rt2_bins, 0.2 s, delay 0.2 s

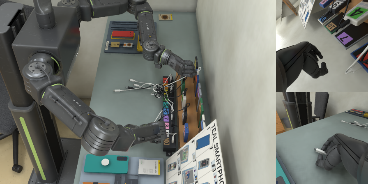R 348 -183 -1, -50 -23 -83, -42 91 0, 6, tips 14 26 91, 15 53 92, 5 37 62, -8 34 55, -18 33 50. L 623 34 233, 96 23 -14, -23 97 -1, 6, tips 14 -26 90, 15 -53 92, 5 -37 62, -9 -34 55, -18 -32 50. Base. Camera 492 -991 1109, -7 70 -71, 99 11 0

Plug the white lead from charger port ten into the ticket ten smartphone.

0 128 128 128 128 128 128 255 128 130 128 128 126 128 128 128 128 128 128 128 128 128 128 128 128 128 128 128 128 236 128 128 128 128 128 128 128 128 128 128 128 128 128 128 128 128 128 128
